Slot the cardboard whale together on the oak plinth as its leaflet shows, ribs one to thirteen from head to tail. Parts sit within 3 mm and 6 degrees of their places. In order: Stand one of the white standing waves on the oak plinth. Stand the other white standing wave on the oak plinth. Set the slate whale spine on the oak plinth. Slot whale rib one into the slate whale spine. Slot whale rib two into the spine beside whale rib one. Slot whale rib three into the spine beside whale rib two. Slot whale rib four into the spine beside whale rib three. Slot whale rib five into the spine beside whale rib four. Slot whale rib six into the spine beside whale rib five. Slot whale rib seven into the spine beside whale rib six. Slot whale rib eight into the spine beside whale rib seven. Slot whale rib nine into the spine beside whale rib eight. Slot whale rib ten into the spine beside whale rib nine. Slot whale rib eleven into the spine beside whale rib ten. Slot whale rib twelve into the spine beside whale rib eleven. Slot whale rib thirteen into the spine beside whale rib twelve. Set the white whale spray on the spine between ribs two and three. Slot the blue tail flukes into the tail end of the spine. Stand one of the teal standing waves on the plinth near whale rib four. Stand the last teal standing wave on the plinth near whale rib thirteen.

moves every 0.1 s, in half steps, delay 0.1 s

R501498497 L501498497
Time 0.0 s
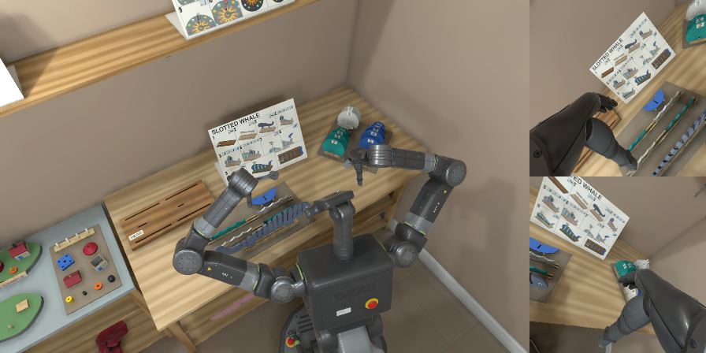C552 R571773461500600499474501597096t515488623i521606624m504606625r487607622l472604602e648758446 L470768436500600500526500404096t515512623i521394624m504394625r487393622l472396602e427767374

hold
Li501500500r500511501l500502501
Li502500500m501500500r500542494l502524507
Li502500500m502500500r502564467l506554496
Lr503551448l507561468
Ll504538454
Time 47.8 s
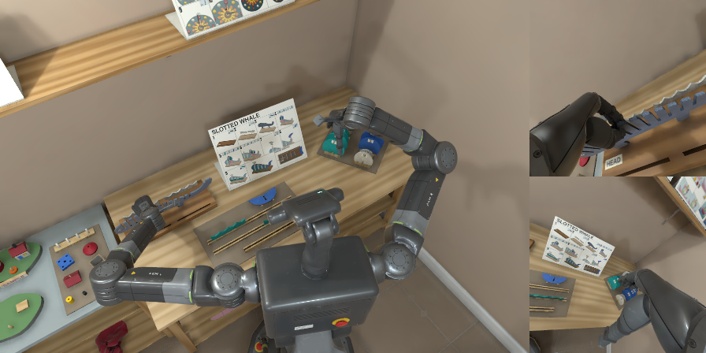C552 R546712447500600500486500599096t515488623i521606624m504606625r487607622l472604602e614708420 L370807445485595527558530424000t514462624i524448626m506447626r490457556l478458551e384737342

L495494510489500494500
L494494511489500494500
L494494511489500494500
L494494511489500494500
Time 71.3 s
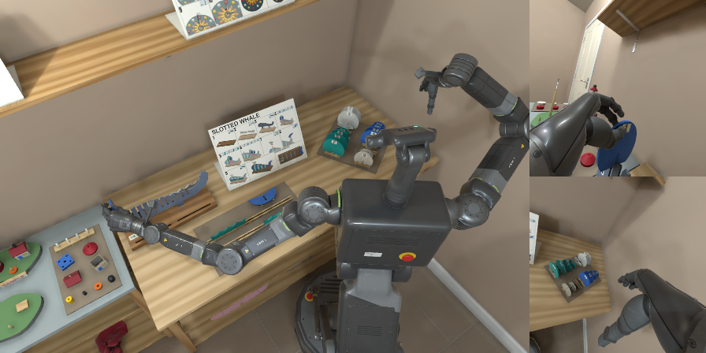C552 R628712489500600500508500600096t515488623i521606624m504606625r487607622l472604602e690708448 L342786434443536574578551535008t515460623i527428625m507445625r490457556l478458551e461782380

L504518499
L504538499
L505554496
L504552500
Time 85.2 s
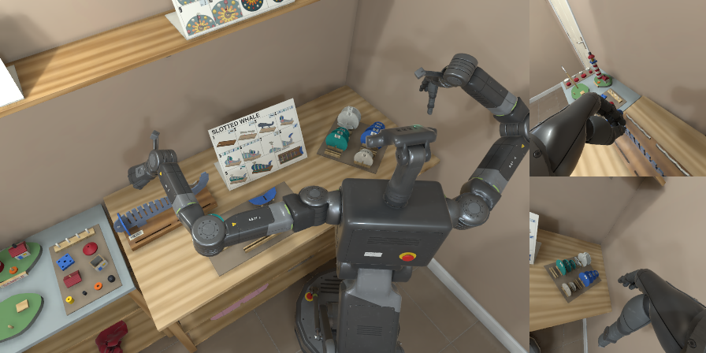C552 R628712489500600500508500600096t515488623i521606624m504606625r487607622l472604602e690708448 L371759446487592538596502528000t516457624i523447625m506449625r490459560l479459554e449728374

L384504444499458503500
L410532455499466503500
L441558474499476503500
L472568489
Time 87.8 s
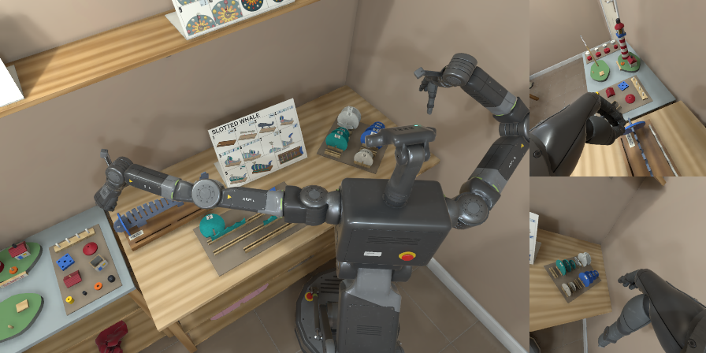C552 R628712490500600500508500600096t515488623i521606624m504606625r487607622l472604602e690708448 L347774435497594533582483555000t516457624i523447625m506449625r490459560l479459554e445733411

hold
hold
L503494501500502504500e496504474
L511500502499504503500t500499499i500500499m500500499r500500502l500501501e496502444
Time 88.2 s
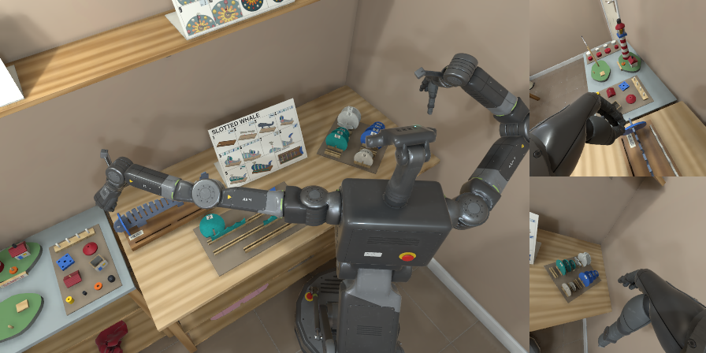C552 R628712490500600500508500600096t515488623i521606624m504606625r487607622l472604602e690708448 L347774435496594533582484555000t516457624i523447625m506449625r490459560l479459554e445733410

L523508500497506499500t500503500i501499500m500497500l500500502e496490435
L529512502499506496500t499505500i501497500m500495500l500500503
L529510504497506499500r500500502
L543520507496512500500
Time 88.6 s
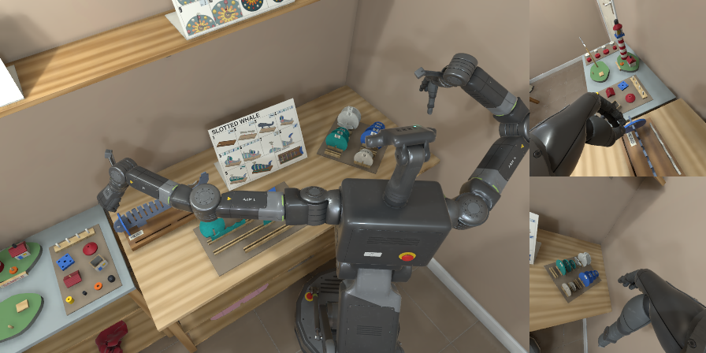C552 R628712489500600500508500600096t515488623i521606624m504606625r487607622l472604602e690709448 L350776435497595531584485553000t515460624i524445625m506445625r490459562l478460557e445731398

L564534510493520498500r500500502l500500501
L583546511491526499500r500500502
L601556513489530500500
L617564515487536501500r500501501l500501501
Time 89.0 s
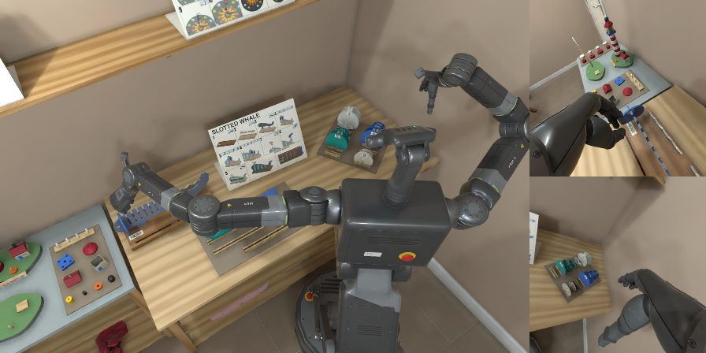C552 R628712490500600500508500600096t515488623i521606624m504606625r487607622l472604602e690709448 L363783437500596527590488542003t515462624i524444625m506444625r490459565l478460558e447726382

L625570518485540501500r500501501
L628572520484540502500
L628572521484540504500l501500501
L626572522486540503500
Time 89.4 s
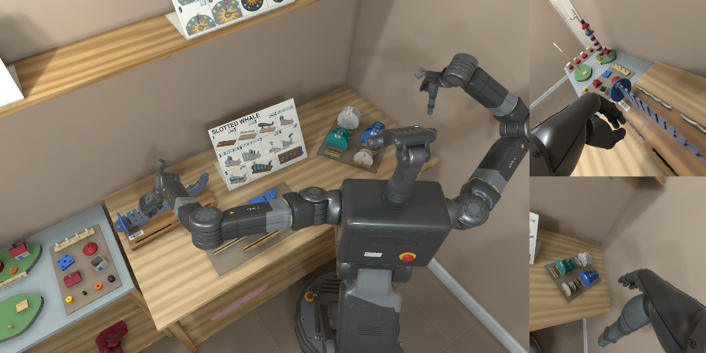C552 R628712489500600500508500600096t515488623i521606624m504606625r487607622l472604602e690709448 L387798439504599516598493518003t515462624i524444625m506444625r490460566l478461559e450721373

L626572520487540505500
L626574520487540505500
L625574518488538507500e492514514
L619578519488536507500
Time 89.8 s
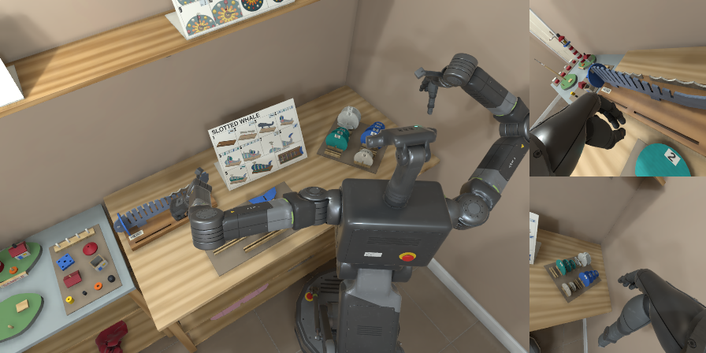C552 R628712489500600500508500600096t515488623i521606624m504606625r487607622l472604602e690708448 L411813442503600506600497492003t515462624i524444625m506444625r490460566l479461560e450721374

L589576515491528505500
L559572509495518504500
L527554504
L511534502
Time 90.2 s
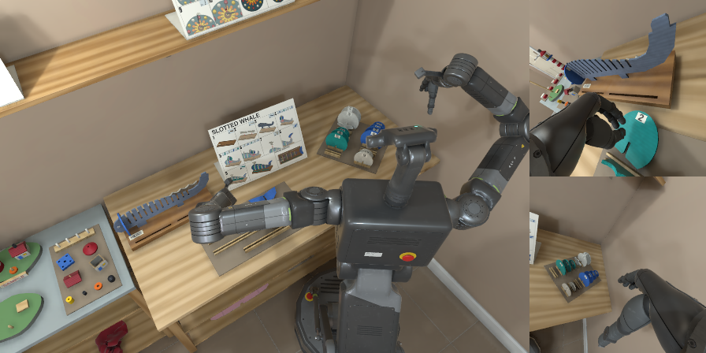C552 R628712490500600500508500600096t515488623i521606624m504606625r487607622l472604602e690708448 L427828445500600500597500475003t515462624i524444625m506444625r490460566l479461560e447726381

L500514500
hold
hold
hold
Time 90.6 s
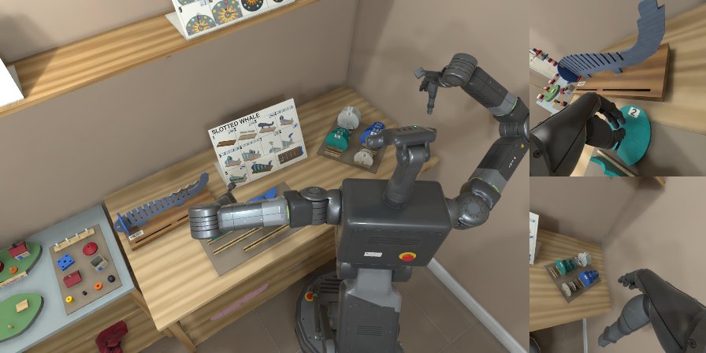C552 R628712490500600500508500600096t515488623i521606624m504606625r487607622l472604602e690708448 L427831445500600501597500475003t515462624i524444625m506444625r490460566l479461560e447727383

L503498501
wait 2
L501502502
L501506502498502501500
L500510500
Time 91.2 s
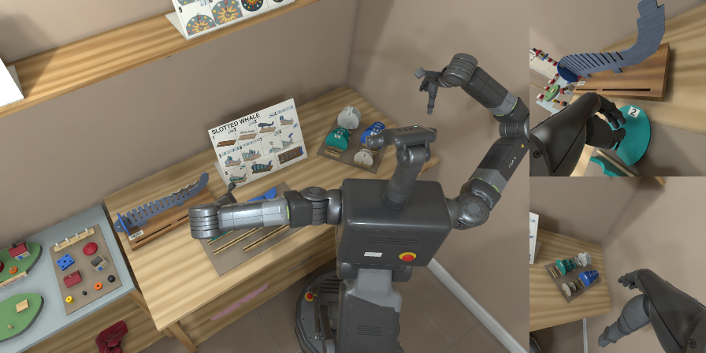C552 R628712490500600500508500600096t515488623i521606624m504606625r487607622l472604602e690708448 L427832445500600500597500475003t515462624i524444625m506444625r490460566l479461560e447727383

L500510500
L501510502
L501510502
L503512501
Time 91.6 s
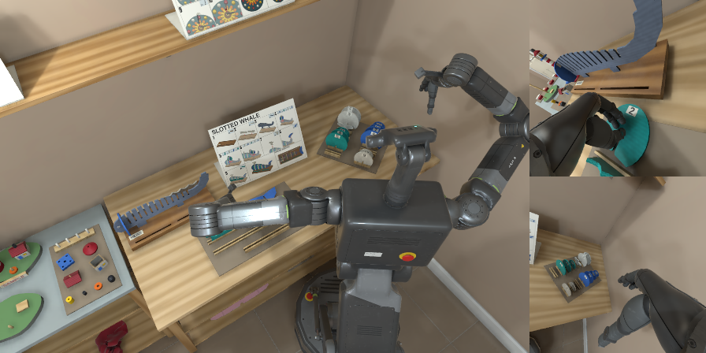C552 R628712490500600500508500600096t515488623i521606624m504606625r487607622l472604602e690708448 L427834445500600500597500474003t515462624i524444625m506444625r490460566l479461560e446728385

L503510501
L502498499
Lt501501501
L501498502
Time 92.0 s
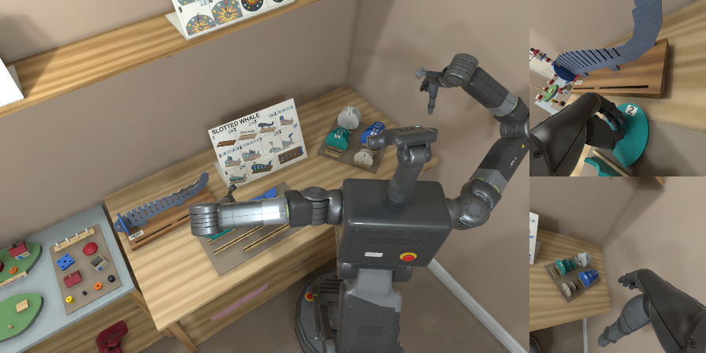C552 R628712490500600500508500600096t515488623i521606624m504606625r487607622l472604602e689708449 L427835444500600500597500474003t515462624i524443625m506444625r490460566l479461560e446728385

hold
hold
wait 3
L503500501499498498500
hold
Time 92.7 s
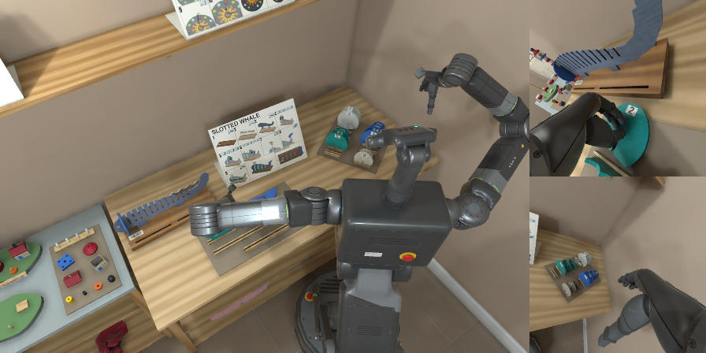C552 R628712490500600500508500600096t515488623i521606624m504606625r487607622l472604602e690708448 L427835445500600500597500474003t514462624i524443625m506444625r490460566l479461560e446728385

Lt502501500
L503500503t502502500
hold
L503500501
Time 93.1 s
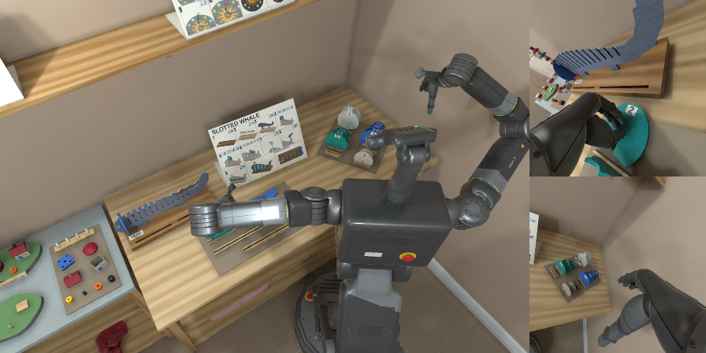C552 R628712490500600500508500600096t515488623i521606624m504606625r487607622l472604602e690708448 L427835445501600499597499475004t515462624i524444625m506444625r490460566l479461560e446728386

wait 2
L499500498
L497500497
L494500496
L493500494t499501500i499500500
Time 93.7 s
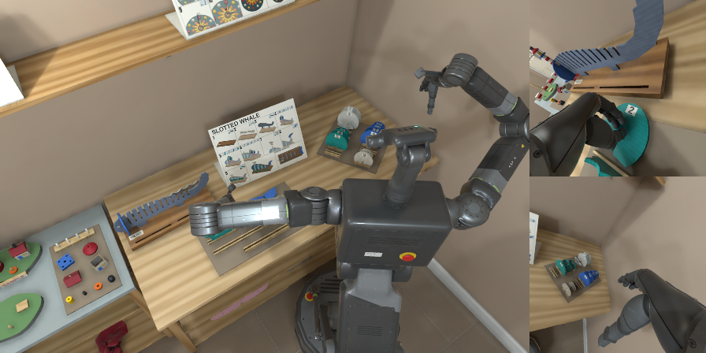C552 R628712490500600500508500600096t515488623i521606624m504606625r487607622l472604602e690708448 L427835444501600500597499475004t516463624i524444625m506444625r490460566l479461560e446728385

L491500493
L489500494
L489500494t497499500
L488500492501500502500i501500500
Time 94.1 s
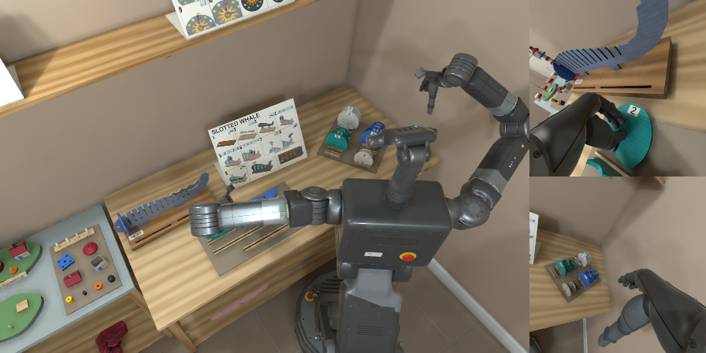C552 R628712490500600500508500600096t515488623i521606624m504606625r487607622l472604602e689708449 L425835444501600500597499475006t517465624i523444625m506444625r490460566l479461560e446728385

L488500490t497498500
L485500489t497498500
L483500489t497498500
L479500484
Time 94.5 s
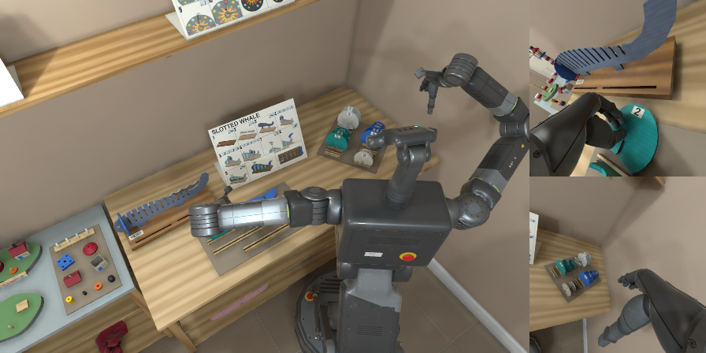C552 R628712490500600500508500600096t515488623i521606624m504606625r487607622l472604602e689708449 L423835442501600500597499474005t515464625i524444625m506444625r490460566l479461560e447727384

L473500480t498498499
L471500479t498498499
L469500480
L469500480
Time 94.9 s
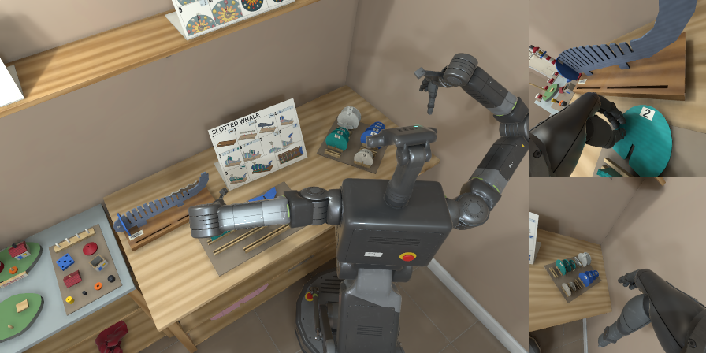C552 R628712490500600500508500600096t515488623i521606624m504606625r487607622l472604602e689708449 L418835439501600500597499474003t514462624i524444625m506444625r490460566l479461560e447726382

L469500480t499499500
L471500479
L471500479t500499500
L469500480
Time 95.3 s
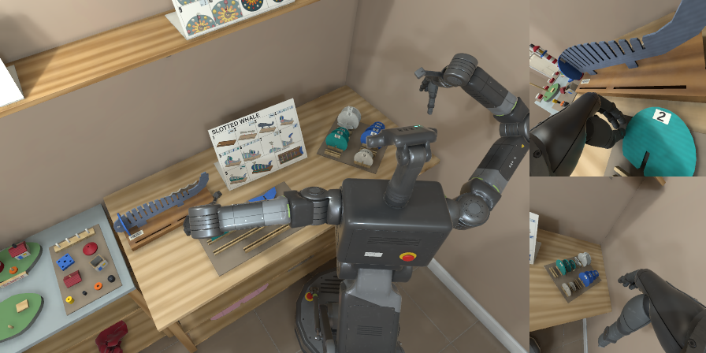C552 R628712490500600500508500600096t515488623i521606624m504606625r487607622l472604602e689708449 L413835436501600500597499475003t514462624i524444625m506444625r490460566l479461560e447725381

L469498482t501501500
L472500483
L474500482
L474502482
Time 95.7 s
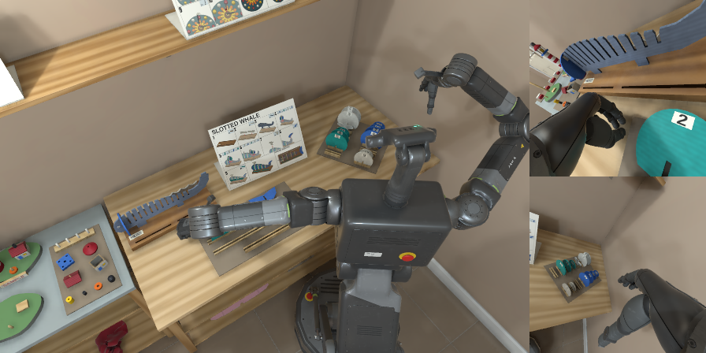C552 R628712490500600500508500600096t515488623i521606624m504606625r487607622l472604602e690708448 L406835432500600500597500475003t514462624i524444625m506444625r490460566l479461560e447725381

L471502481
L473504480
L475506480
L481506477
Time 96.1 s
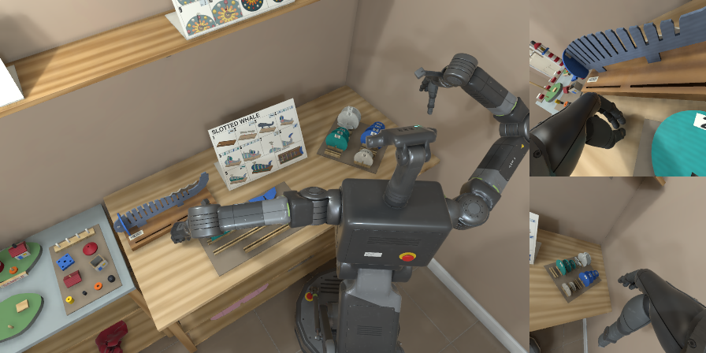C552 R628712490500600500508500600096t515488623i521606624m504606625r487607622l472604602e690708448 L401836428500600500597500475003t515462624i524444625m506444625r490460566l479461560e447725381

L484504474
L489502470
L490500468
L496500467t500501500
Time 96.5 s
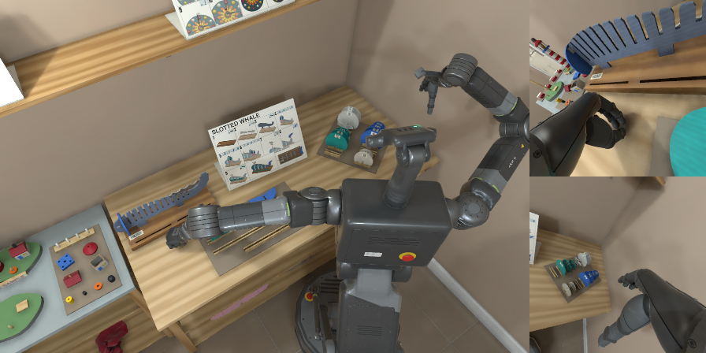C552 R628712490500600500508500600096t515488623i521606624m504606625r487607622l472604602e690708448 L397838422500600500597500475003t516462624i524444625m506444625r490460566l479461560e448725379

L498500467
L500500466
L500500466
L502500465t498502501
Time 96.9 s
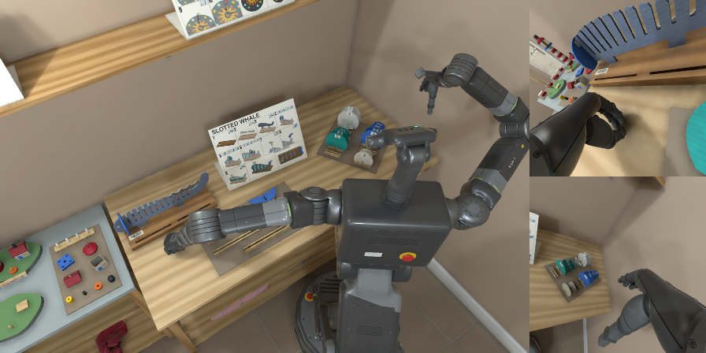C552 R628712489500600500508500600096t515488623i521606624m504606625r487607622l472604602e690708448 L396838417500600500597500475003t516462624i524444625m506444625r490460566l479461560e449725376

L502500467
L501500476i499500501
L502500489t498503501
Lt497503501
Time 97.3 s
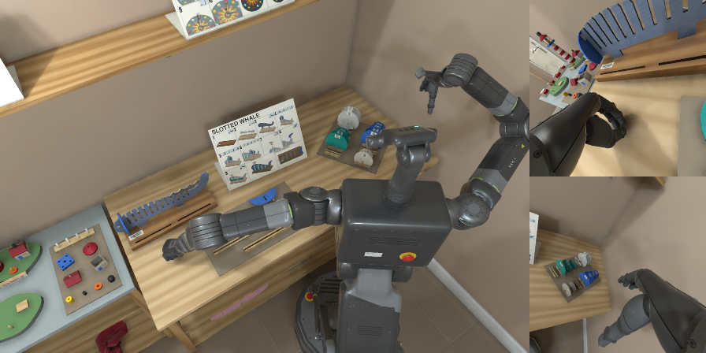C552 R628712489500600500508500600096t515488623i521606624m504606625r487607622l472604602e690708448 L396838410500600501597500475003t516462624i524444626m506444625r490460566l479461560e450725372

hold
Li501500499
Lt498503500i501499499
L503496501
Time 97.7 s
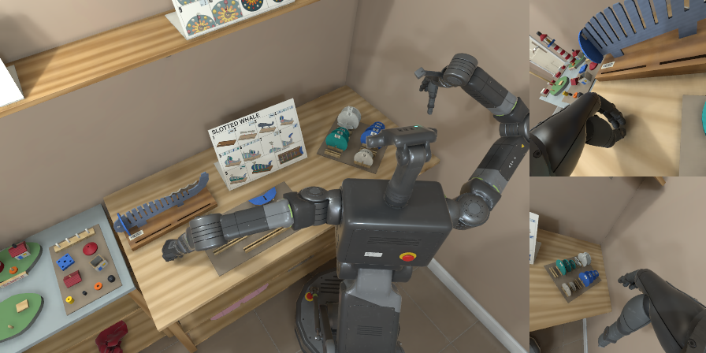C552 R628712490500600500508500600096t515488623i521606624m504606625r487607622l472604602e689708449 L396838410500600500597500475003t515462625i524444625m506444625r490460566l479461560e450725372

L502490499
L503478501
L503466503t501499500
L503456503
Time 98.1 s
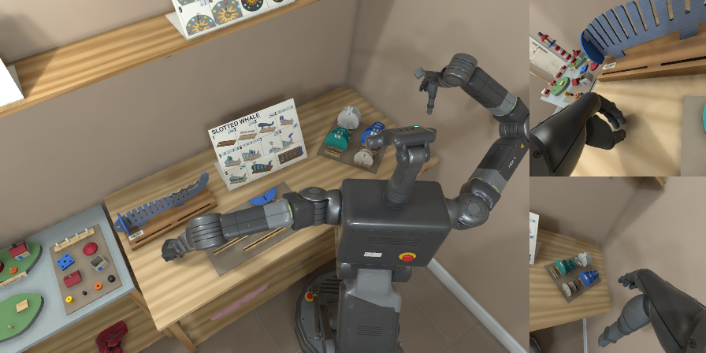C552 R628712489500600500508500600096t515488623i521606624m504606625r487607622l472604602e690708448 L396834410500600500597500475006t513465625i524443625m506444625r490460566l479461560e451722371

L501454504t501498499
L501460502
L501474502t501499500
L503486501
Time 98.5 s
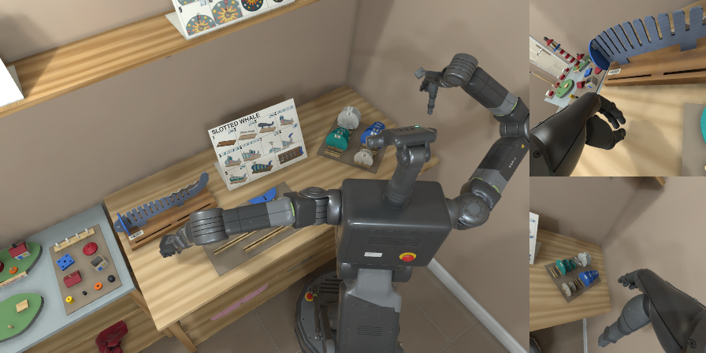C552 R628712489500600500508500600096t515488623i521606624m504606625r487607622l472604602e690708448 L396828410500600500597500475004t515463624i524443625m506444625r490460566l479461560e452716371

hold
hold
hold
L511496513500506500500t500505500i500496500m500495500
L526492524500514500500t500511500i500490500m500489500
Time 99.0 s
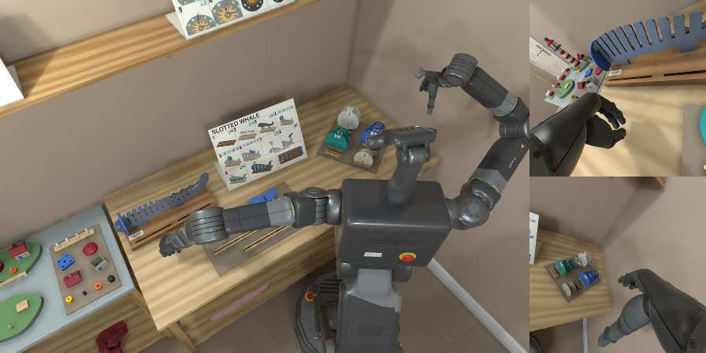C552 R628712489500600500508500600096t515488623i521606624m504606625r487607622l472604602e690708448 L397827410500600500596500474006t515463624i524443625m506443625r490460566l479461560e452715371

L546486542500526500500t500516500i500485501m500485501
L565480557500538500500t500518500i500483501m500483501
L579478572500548500500t500516500i500484500m500484500
L588476580500552500500
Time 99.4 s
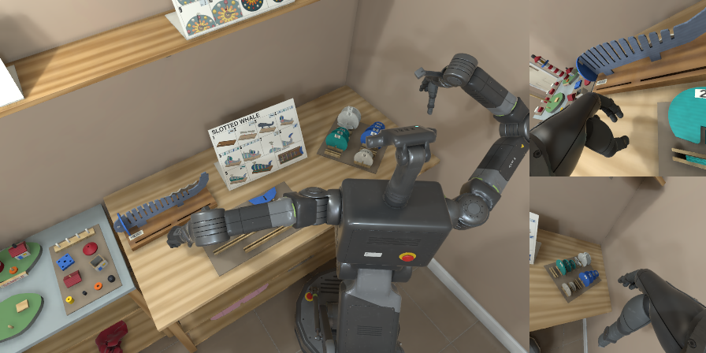C552 R628712489500600500508500600096t515488623i521606624m504606625r487607622l472604602e690708448 L408824420500600500588500452044t515483625i524423626m506423626r490460566l479461560e454713369

L592476584500554500500
L592476584500554500500
L592480584500554500500
L592486583500554500500
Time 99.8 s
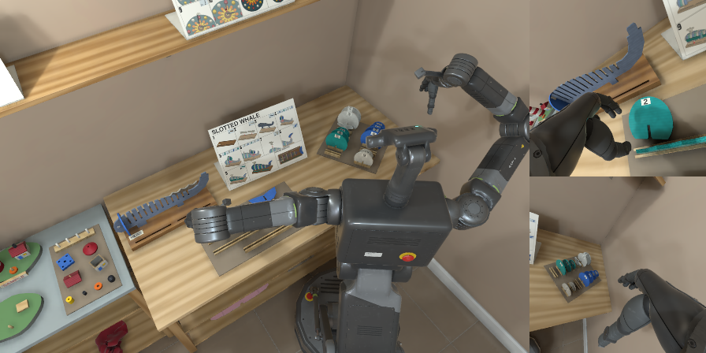C552 R628712489500600500508500600096t515488623i521606624m504606625r487607622l472604602e690708448 L426819437500600500564500424055t515488625i524418625m506418625r490460566l479461560e454710371

L592504583499554498500
L583522575499550498500
L557542553500534500500
L527552526502516499500
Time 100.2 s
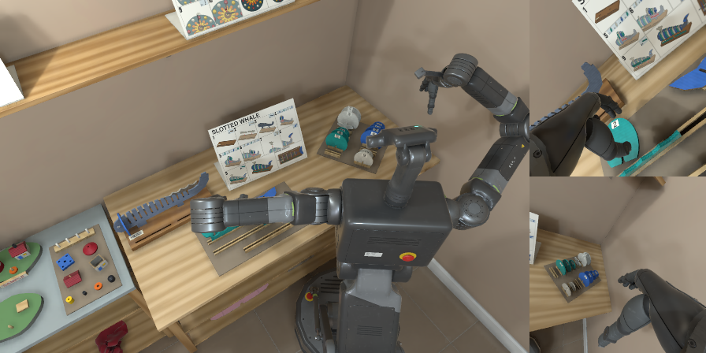C552 R628712490500600500508500600096t515488623i521606624m504606625r487607622l472604602e689708449 L441823451500600499536499407055t515488625i524418625m506418625r490460566l479461560e450714380

L507544508
L503528501
L502510499
hold
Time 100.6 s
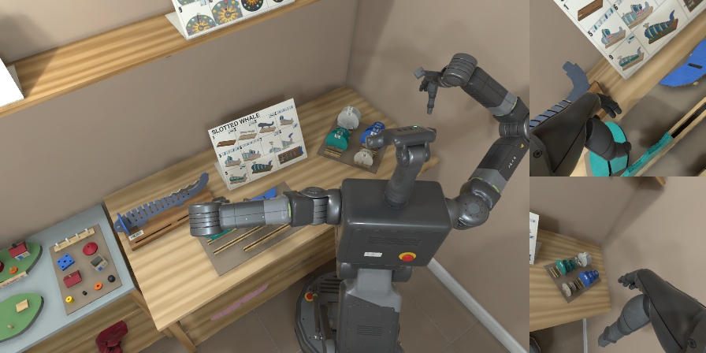C552 R628712489500600500508500600096t515488623i521606624m504606625r487607622l472604602e690708448 L442830452500600500535500406055t515488625i524418625m506418625r490460566l479461560e448721380

hold
hold
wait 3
L500498500
hold
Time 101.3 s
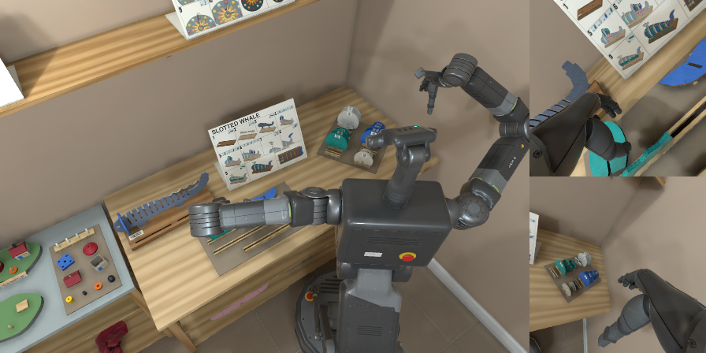C552 R628712490500600500508500600096t515488623i521606624m504606625r487607622l472604602e690708448 L442830451500600500535500406055t515488625i524418625m506418625r490460566l479461560e448721380

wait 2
L503512501501500502500
L503524501503500503500
L503528501
L501522502
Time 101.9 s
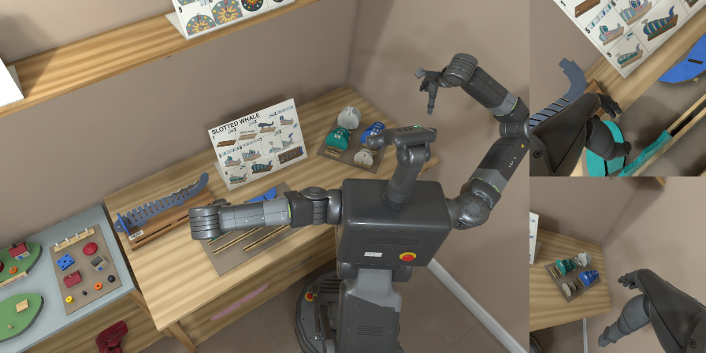C552 R628712490500600500508500600096t515488623i521606624m504606625r487607622l472604602e690708448 L442834452499600501535502406055t515488625i524418625m506418625r490460566l479461560e448725379

L500514500
L500506500
L497500497
L491500493
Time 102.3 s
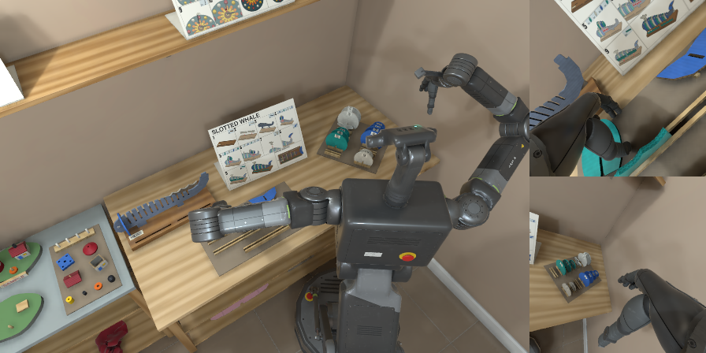C552 R628712490500600500508500600096t515488623i521606624m504606625r487607622l472604602e690708448 L442836451499600501535502406055t516488625i524418625m506418625r490460566l479461560e447727380

L483500489
L476500483
L468500478t497501500
L460500475
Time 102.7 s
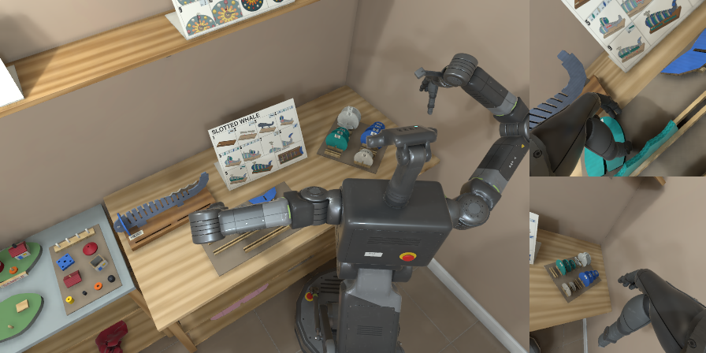C552 R628712490500600500508500600096t515488623i521606624m504606625r487607622l472604602e689708449 L437836449499600501535501406055t517488625i524418625m506418625r490460566l479461560e448727377

L454498470
L449498468t496501499
L448500466
L449498468
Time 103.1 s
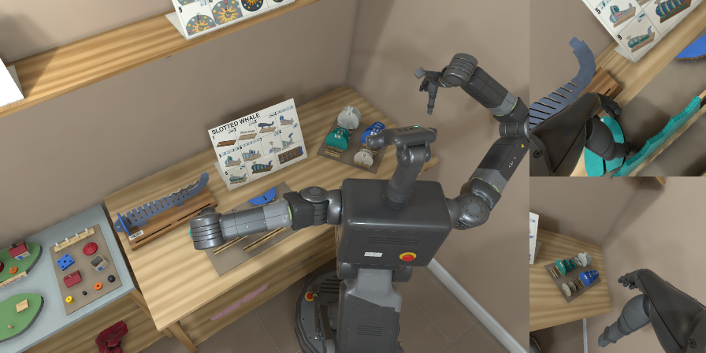C552 R628712490500600500508500600096t515488623i521606624m504606625r487607622l472604602e689708449 L428836443500600501535501406055t515488624i524418625m506418625r490460566l479461560e449727373

L449498468
L452498471
L456498474t501500501
L458498473
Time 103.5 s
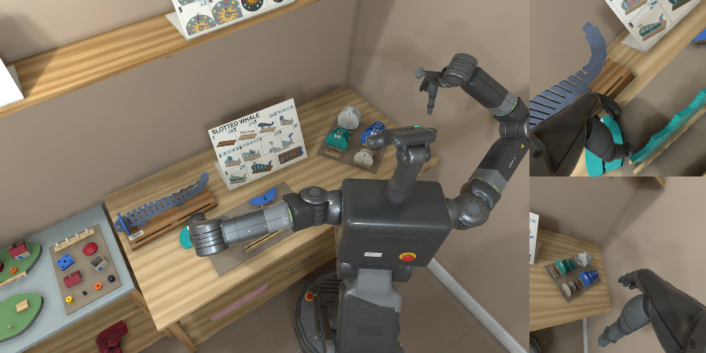C552 R628712489500600500508500600096t515488623i521606624m504606625r487607622l472604602e690708448 L419836437499600501535502406056t514489624i524418625m506418625r490460566l479461560e450729370

L464498478
L469498480
L475500484
L480500488
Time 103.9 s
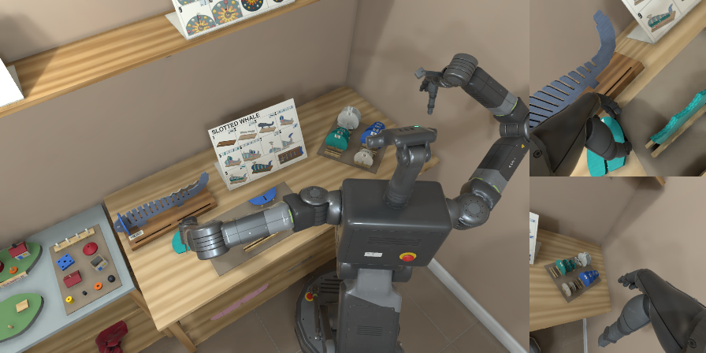C552 R628712489500600500508500600096t515488623i521606624m504606625r487607622l472604602e690708448 L411836432499600501535501406055t515488625i524418625m506418625r490460566l479461560e451731369

L489496494
L495494498
L501486502
L503478503
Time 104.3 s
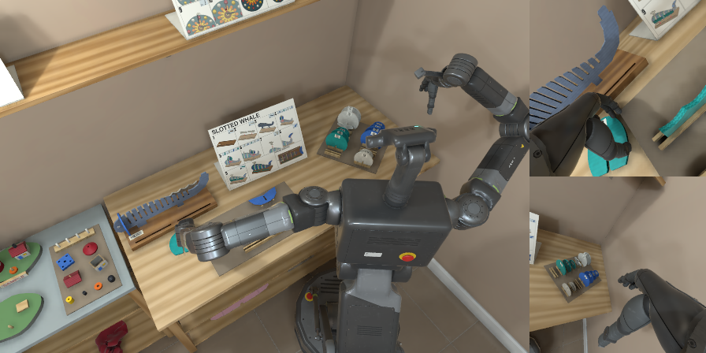C552 R628712489500600500508500600096t515488623i521606624m504606625r487607622l472604602e690708448 L409835431499600501535502406056t515489625i524418625m506418625r490460566l479461560e451731368

L503464503
L503456503e506468493
L503454503
L503460501
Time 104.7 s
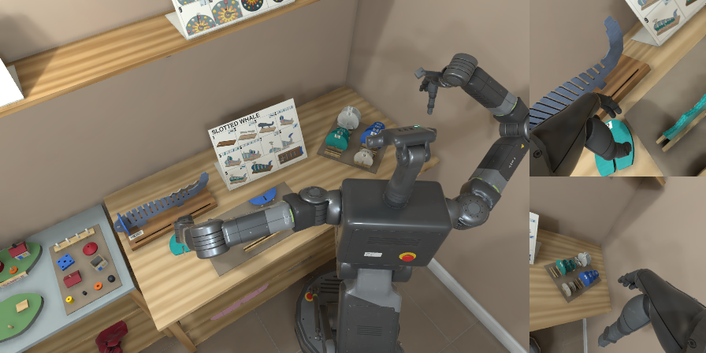C552 R628712489500600500508500600096t515488623i521606624m504606625r487607622l472604602e690708448 L409828431499600501535502406056t515489625i524418625m506418625r490460566l479461560e452724367

L503476501
hold
hold
hold
hold
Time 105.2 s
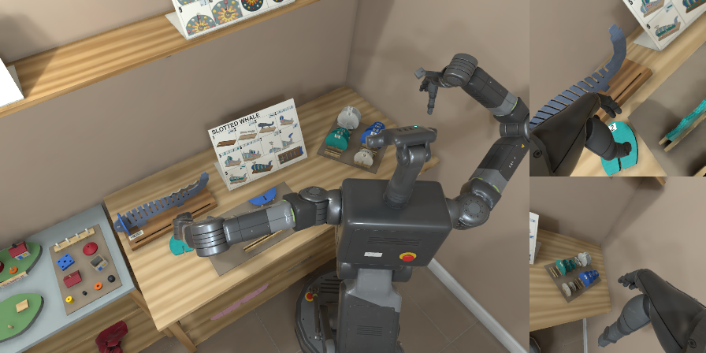C552 R628712489500600500508500600096t515488623i521606624m504606625r487607622l472604602e690708448 L409825431499600501535502406056t515489625i524418625m506418625r490460566l479461560e452722367

hold
L503496503
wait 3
Lt500501500i500497500
Lt500512500i499485498m500492499r499500506l500501501
Lt500530495i498470493m499480497r498493527l500500516
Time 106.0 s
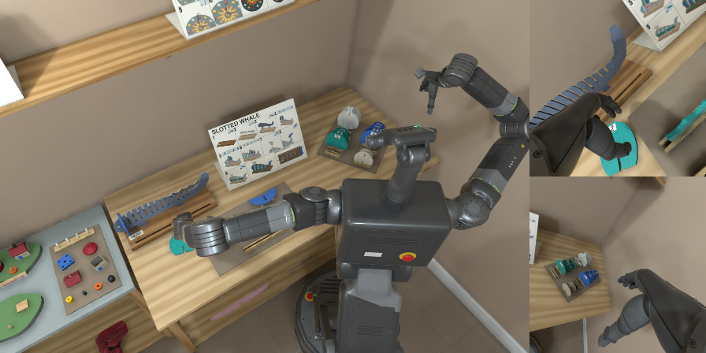C552 R628712489500600500508500600096t515488623i521606624m504606625r487607622l472604602e690708448 L410825431499600501535502406061t515491625i524413625m506416625r490460567l479461560e452722367

Lt500541486i497462486m498462489r495457547l497481540
Lt500534483i498467484m498464487r498420535l492439539
Lt500520486r499420510l490419510
Lt500507493m499487491l490435485
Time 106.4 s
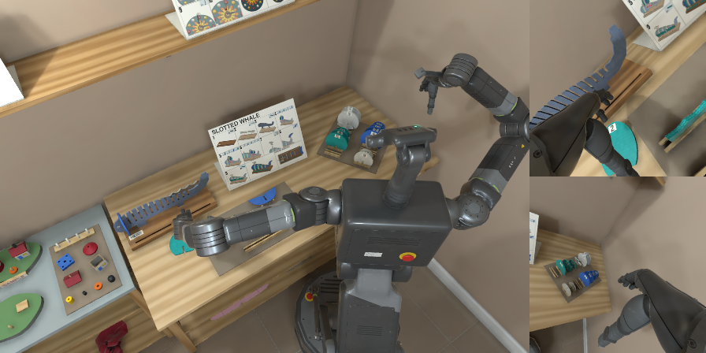C552 R628712489500600500508500600096t515488623i521606624m504606625r487607622l472604602e690708448 L410825431499600501535502406096t515534609i521372609m504376613r487389614l471406605e452722367

Lt500503497r501481491l498469480
Lm500496497r500493496l501491490
Ll502497496
L501496504
